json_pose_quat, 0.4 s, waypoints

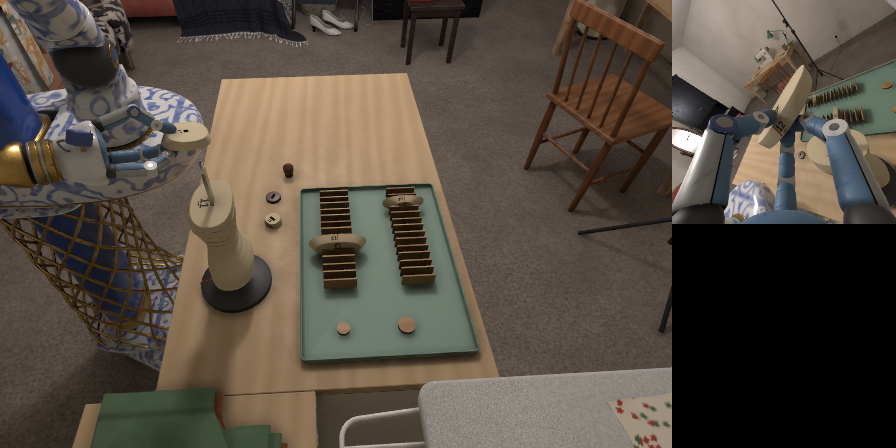R 270 -292 384, 90 40 -16, -1 -36 -93, 8, tips 0 -17 144, 6 7 141, -5 8 141. Base. Camera 475 -846 803, 5 66 -75, 100 -8 0
{"arm": {"position": [0.270, -0.292, 0.384], "rotation": [0.477, -0.699, 0.306, -0.437], "gripper": 0.008, "thumb": [0.000, -0.017, 0.144], "index": [0.006, 0.007, 0.141], "middle": [-0.005, 0.008, 0.141]}, "base": [0.000, 0.000, 0.000]}

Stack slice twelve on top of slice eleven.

{"arm": {"position": [0.240, -0.300, 0.362], "rotation": [0.532, -0.553, 0.448, -0.460], "gripper": 0.018, "thumb": [0.000, 0.010, 0.127], "index": [-0.018, -0.011, 0.120], "middle": [0.018, -0.010, 0.119]}}
